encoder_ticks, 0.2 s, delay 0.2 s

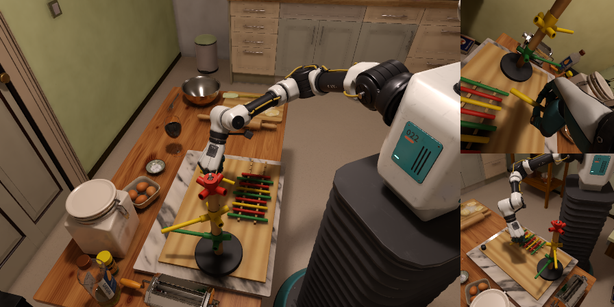R joints -12 65 106 83 -54 -36, 383 -410 918, -1 -1 -100, 73 69 -1, 1, tips 18 36 106, 18 57 108, 6 45 63, -10 43 56, -22 42 51. Torso joints 432. Base. Camera 573 282 1712, -24 -69 -69, -93 36 -3
1906,2783,3256,2988,1436,1635,1,18,36,106,18,57,108,6,45,63,-10,43,56,-22,42,51,432,0,0,2048

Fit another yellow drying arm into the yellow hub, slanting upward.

2010,2616,3400,2577,1312,2020,0,18,40,104,19,52,105,6,44,64,-11,43,56,-22,42,51,432,0,0,2048
